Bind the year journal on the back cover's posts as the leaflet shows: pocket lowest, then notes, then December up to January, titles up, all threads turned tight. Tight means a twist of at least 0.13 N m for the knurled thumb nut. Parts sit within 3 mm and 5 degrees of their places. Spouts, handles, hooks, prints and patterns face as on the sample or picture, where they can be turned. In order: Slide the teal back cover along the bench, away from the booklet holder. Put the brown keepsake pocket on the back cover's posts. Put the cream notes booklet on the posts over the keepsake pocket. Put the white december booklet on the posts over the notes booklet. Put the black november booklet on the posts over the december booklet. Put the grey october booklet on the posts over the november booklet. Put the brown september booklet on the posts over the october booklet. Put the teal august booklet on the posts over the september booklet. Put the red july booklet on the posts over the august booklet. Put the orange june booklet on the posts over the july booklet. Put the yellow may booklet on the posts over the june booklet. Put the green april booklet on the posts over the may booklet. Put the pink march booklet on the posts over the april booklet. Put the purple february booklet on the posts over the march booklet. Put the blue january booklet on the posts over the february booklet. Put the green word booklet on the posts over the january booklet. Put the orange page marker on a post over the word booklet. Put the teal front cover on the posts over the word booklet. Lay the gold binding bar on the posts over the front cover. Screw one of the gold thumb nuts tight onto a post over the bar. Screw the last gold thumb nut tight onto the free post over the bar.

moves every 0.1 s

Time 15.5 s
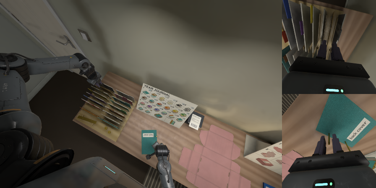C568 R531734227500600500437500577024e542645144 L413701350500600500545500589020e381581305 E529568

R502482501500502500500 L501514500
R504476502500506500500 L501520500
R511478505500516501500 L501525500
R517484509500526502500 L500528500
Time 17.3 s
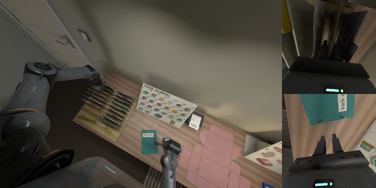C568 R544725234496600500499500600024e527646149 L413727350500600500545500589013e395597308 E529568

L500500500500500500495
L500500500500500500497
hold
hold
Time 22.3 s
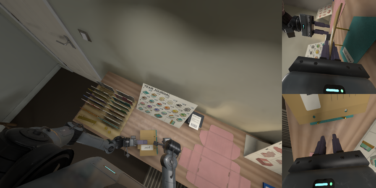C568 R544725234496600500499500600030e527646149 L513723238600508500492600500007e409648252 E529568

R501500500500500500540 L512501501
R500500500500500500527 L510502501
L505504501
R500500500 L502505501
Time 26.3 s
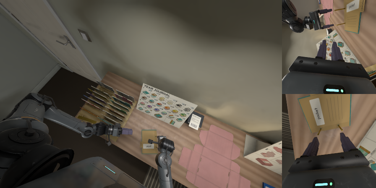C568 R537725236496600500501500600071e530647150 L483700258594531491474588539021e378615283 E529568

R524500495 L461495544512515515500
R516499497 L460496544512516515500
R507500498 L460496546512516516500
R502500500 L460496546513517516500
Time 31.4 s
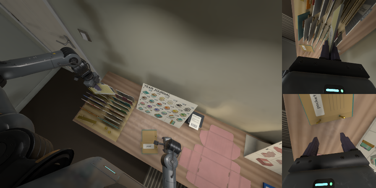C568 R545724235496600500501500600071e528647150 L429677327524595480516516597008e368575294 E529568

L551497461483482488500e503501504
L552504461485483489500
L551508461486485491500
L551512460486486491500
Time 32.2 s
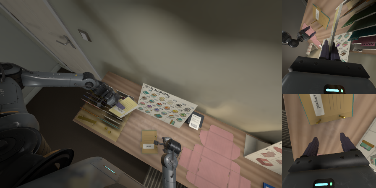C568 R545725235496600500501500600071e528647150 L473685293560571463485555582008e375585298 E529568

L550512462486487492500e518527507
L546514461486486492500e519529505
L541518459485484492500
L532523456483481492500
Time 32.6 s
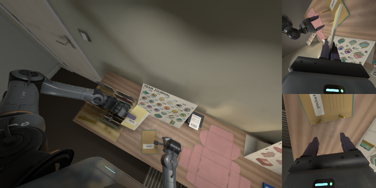C568 R545725235496600500501500600071e528647150 L492691276575555465476573564008e383598300 E529568

L524526454482478492500
L519529453481477492500
L516531452481477491500
L515531452481477490500
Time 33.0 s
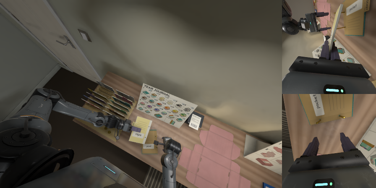C568 R545725235496600500501500600071e528647150 L500704256591536480471591530008e387619288 E529568

L514531453481478490500
L515530459484482489500e523548445
L517529467488486489500e529542447
L518525478492491490500
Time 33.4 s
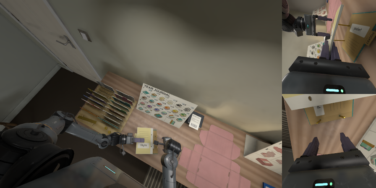C568 R545725234496600500501500600071e528647150 L507716240598518497482598503008e396640265 E529568

L518521488495495491500
L514515496498498493500
L510509498500499496500
L505505500500500498500
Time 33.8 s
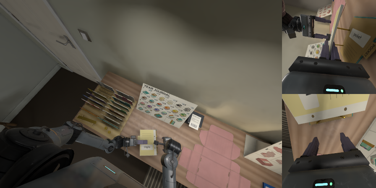C568 R545725235496600500501500600071e528647150 L513722238600509500491600500008e407647253 E529568

hold
L500501500
hold
hold
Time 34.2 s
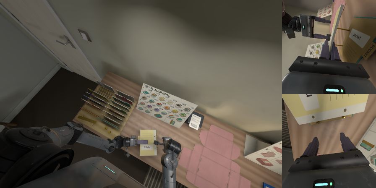C568 R545725234496600500501500600071e528647150 L513723238600508499492600500008e408648252 E529568

L505500500
L510501501
L511502501500499500500
L509502500
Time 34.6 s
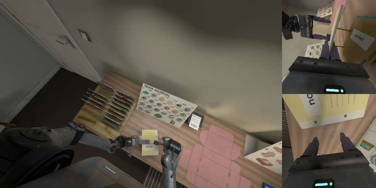C568 R545725235496600500501500600071e527647150 L517723238600508500492600500008e410649252 E529568

L504503500
L501504501
L500506500
L500508499
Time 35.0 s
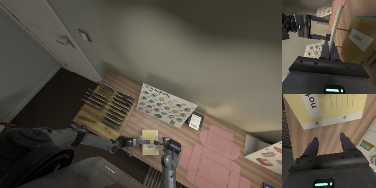C568 R545725235496600500501500600071e528647150 L518725238600508500492600500008e413649250 E529568

L501511500500500503500
L501514500500500507500
L501515500500500509500
L500515500500500508500
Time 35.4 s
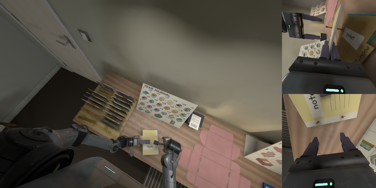C568 R545725235496600500501500600071e528647150 L518732238598518500482598500008e414650250 E529568

L500516500500500505500
L500516500
L500510500
L500504500
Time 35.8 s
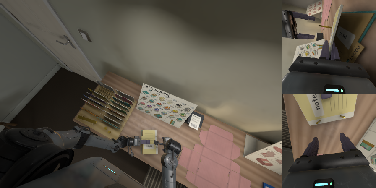C568 R545725234496600500501500600071e528647150 L518737238598521500479598500008e417651248 E529568

hold
hold
R494500501 L500500500500500500512
R487500503
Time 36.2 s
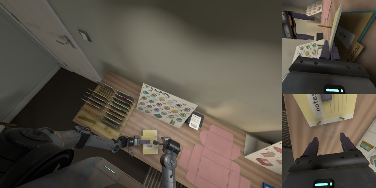C568 R543725235496600500501500600071e528647150 L518737238598521500479598500008e418651248 E529568

R478500505
R470501506
R468502506
R472505505500499500500
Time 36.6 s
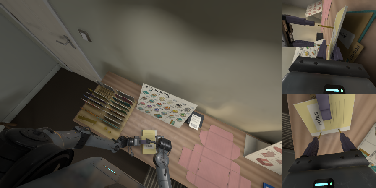C568 R530725237496600500501500600071e533648151 L518737238598521500479598500020e418651248 E529568

R483509504
R493512502 L499500500
R498511500 L495500500
R500508500 L489500500
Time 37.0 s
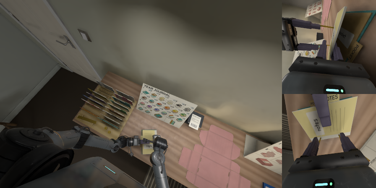C568 R527730238496600500500500600071e531648153 L516737238598521500479598500020e417651248 E529568

R500504500 L479500500
L470499500e483495504
L463498500e478494505
L461496501501501500500
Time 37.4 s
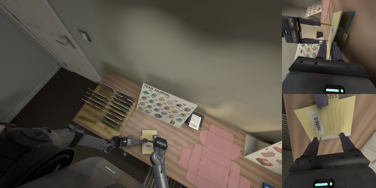C568 R527731238496600500500500600071e531648153 L503737238598521500479598500020e409649249 E529568

L466487503503501499500
R500499500 L474476507506501499500
R500497500 L484462510508502499500
R500493500 L492451514511502498500
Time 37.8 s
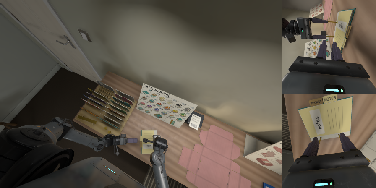C568 R527730238496600500500500600071e531648153 L492723242598520500480597510020e395641258 E529568

R502489500 L496448517512503498500e473471537
R506487499 L498449519513505500500e477468540
R516490497 L496456527513507504500e478462542
R525494495 L493467534513510509500
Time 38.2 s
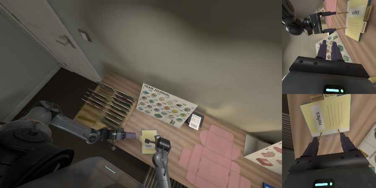C568 R532725237496600500500500600071e533648151 L490703252597525496477592531020e383627275 E529568

R530498494 L490479542514515515500
R530500495 L487488549516519519500
R524500496 L484492553516521520500
R516500497 L484494554516522521500
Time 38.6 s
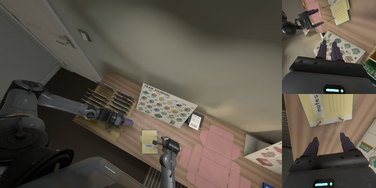C568 R544725235496600500500500600071e528647150 L484697274582554479467573560020e377605291 E529568

R508500498 L483495556518523521500
L483495557518525520500
L482495558518526519500
L483494558518526519500e525483526
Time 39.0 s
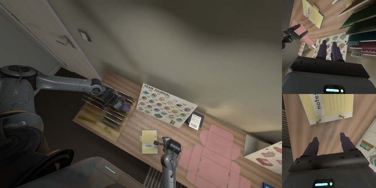C568 R545725235496600500500500600071e527647150 L476695299552581473478543587020e381593301 E529568

L482494559518527518500e530484527
L483495559519528518500e534486526
L484502554520530517500e538491524
L487511548519531516500
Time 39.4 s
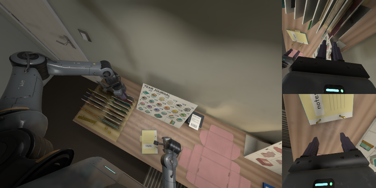C568 R545725235496600500500500600071e528647150 L468694323520597484512513598020e394587312 E529568

L490522536517529515500
L493531526514525512500
L496536515509518508500
L498538507505510505500
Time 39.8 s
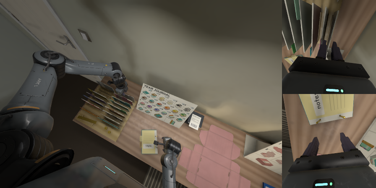C568 R545725235496600500500500600071e528647150 L465707333501600498543501590020e408590316 E529568

L500538503503504503500
L501536500
L500531500e514516497
L500526500e512514497
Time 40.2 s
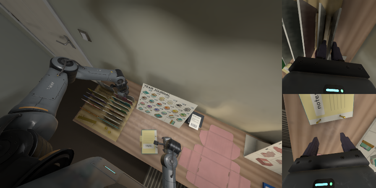C568 R545725235496600500500500600071e528647150 L465722334499600500545500590020e416599316 E529568

L501519500e508510497
L500512499
L500505500
hold
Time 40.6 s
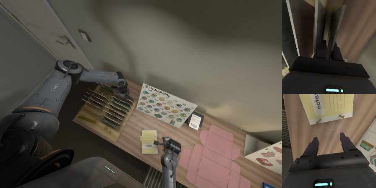C568 R545725235496600500500500600071e527647150 L465727333500600500545500590020e419602315 E529568

hold
hold
L500500501500500500493
hold
L500500500
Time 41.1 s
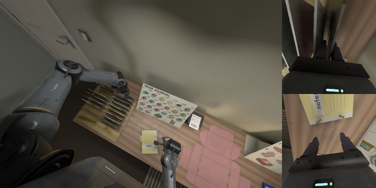C568 R545725235496600500500500600071e527647150 L465727334500600500545500590017e419602315 E529568

hold
L500500500500500500495
hold
L500500500500500500497
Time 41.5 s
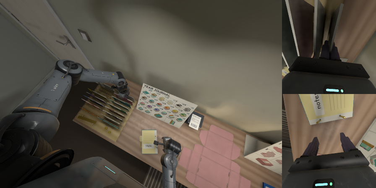C568 R545725235496600500500500600071e527647150 L465727334500600500545500590008e419602315 E529568

hold
L500499500
L500493500
L500485500
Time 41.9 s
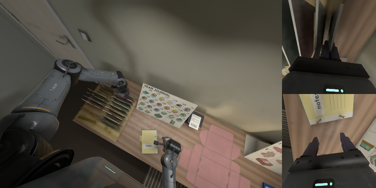C568 R545725235496600500500500600071e527647150 L465725333500600500545500590008e418601315 E529568

L500473500
L500461500
L500451501
L500446500e480469504
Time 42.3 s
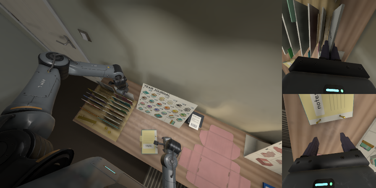C568 R545725235496600500500500600071e527647150 L465706333500600501544500590008e411592317 E529568

L501445497498498498500e480469502
L504447493496495496500
L508453484491489492500
L513461474486482488500
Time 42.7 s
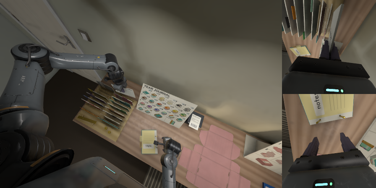C568 R545725235496600500500500600071e527647150 L468684328510599492533504594008e401581316 E529568

L517473464481477486500
L521485456477474484500
L524498451477475484500
L525507450478476485500
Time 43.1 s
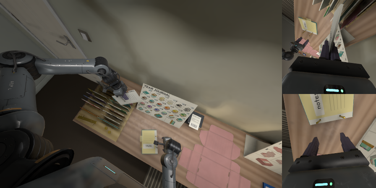C568 R545725235496600500500500600071e527647150 L477679309538588471501531595008e389583309 E529568

L526514449479478486500e487518487
L526518448479479486500e490519488
L525519449479479487500e493525487
L523520450479480488500
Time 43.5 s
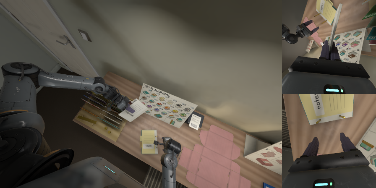C568 R545725235496600500500500600071e528647150 L488686287564567463482561577008e384592304 E529568

L521523451480479488500
L519525452481478490500
L516528453481478491500
L515530454481477492500
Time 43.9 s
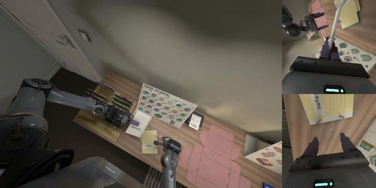C568 R545725235496600500500500600071e528647150 L497697266584546471472583548008e384608296 E529568

L513530454482477492500
L513530455482478491500
L513530457482480490500
L514530459484482490500
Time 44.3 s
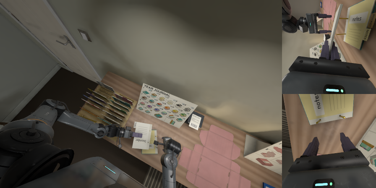C568 R545725235496600500500500600071e528647150 L503710248595527489474596515008e389629278 E529568

L515528466488485490500e526540449
L516525475491490490500e530533454
L517521487495495491500
L515517494498497493500
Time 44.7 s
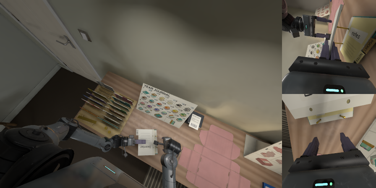C568 R545725234496600500500500600071e527647150 L510720239599512499488599501008e401644258 E529568

L511512498499499495500
L507507499500500497500
L503503501
L500501500500500500500
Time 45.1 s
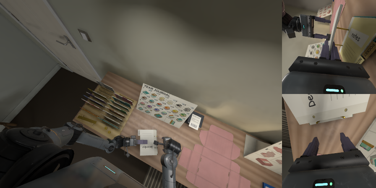C568 R545725235496600500500500600071e527647150 L513723238600508499492600500008e408648252 E529568

hold
hold
L506500500
L511501500
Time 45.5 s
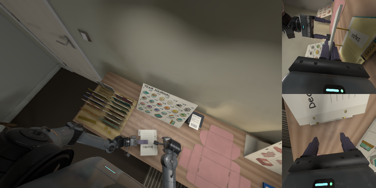C568 R545725235496600500500500600071e527647150 L514723238600508499492600500008e408648252 E529568

L512501500
L508502500
L504503500
L501504500
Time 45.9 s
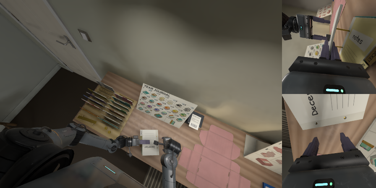C568 R545725235496600500500500600071e527647150 L517724238600508499492600500008e411649251 E529568

L500506500
L500509500
L501511500500500503500
L501514500500500507500
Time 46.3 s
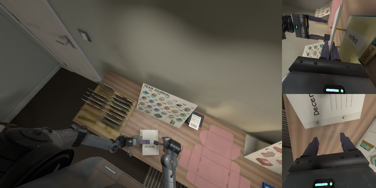C568 R545725235496600500500500600071e527647150 L517728238599512499488599500008e413650249 E529568

L501515500500500509500
L501515500500500508500
L500516500500500505500
L500516500
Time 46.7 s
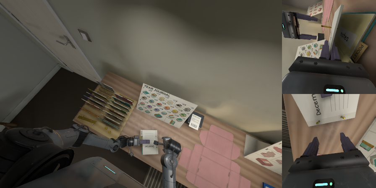C568 R545725235496600500500500600071e527647150 L518735238598521499479598500008e415650250 E529568

L500510500
L500503500
hold
hold
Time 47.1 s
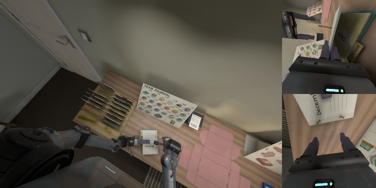C568 R545725235496600500500500600071e527647150 L518737238598521499479598500008e417651248 E529568

R494500501 L500500500500500500512
R487500502
R477500504
R470500506
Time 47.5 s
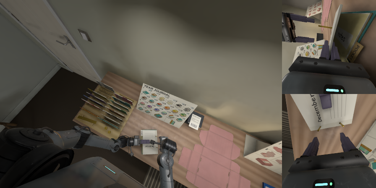C568 R537725236496600500500500600071e530647150 L518737238598521499479598500010e417651248 E529568

R468502506
R473505505
R483509504
R492512502 L499500500
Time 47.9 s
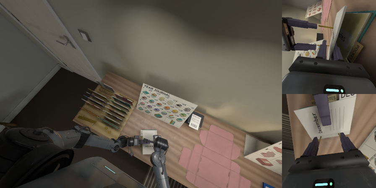C568 R528728238497600500500500600071e533648152 L518737238598521499479598500020e417651248 E529568

R497511500 L495500500
R500508500 L489500500
R501504500 L479500501
L471500500e483496504
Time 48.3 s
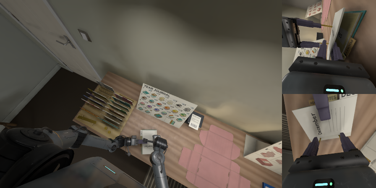C568 R527731238496600500500500600071e530648153 L511737238598521499479598500020e414650248 E529568

L463499500
L461496501501500500500
L466487504503501499500
L474475507505501499500
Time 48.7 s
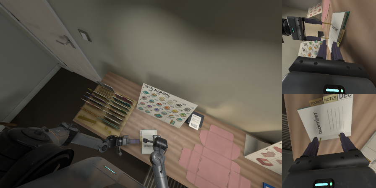C568 R527731238496600500500500600071e530648153 L495733239598521499479598503020e402646251 E529568

R500497500 L485462511509501498500
R499493500 L492452513511502498500e470475535
R502489499 L496448515512504499500
R507487499 L495449518513505501500
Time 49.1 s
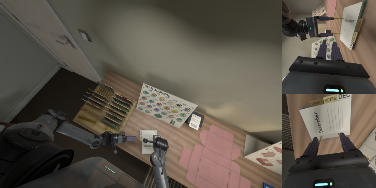C568 R528727238496600500500500600071e532648152 L491712246598520499481596521020e388635266 E529568

R516490497 L490457519514508506500
R524494495 L483467521515512511500
R530498495 L475478525517518517500
R531500494 L468487526518523522500
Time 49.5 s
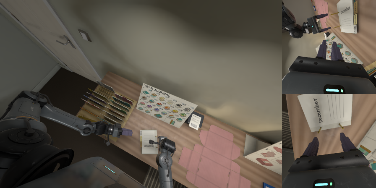C568 R539725235496600500500500600071e530647150 L482699256589542485469582549020e377614283 E529568

R524500495 L463491528519525524500
R515500497 L461493529521527524500
R507500498 L461494531522530524500
L461493532521531523500
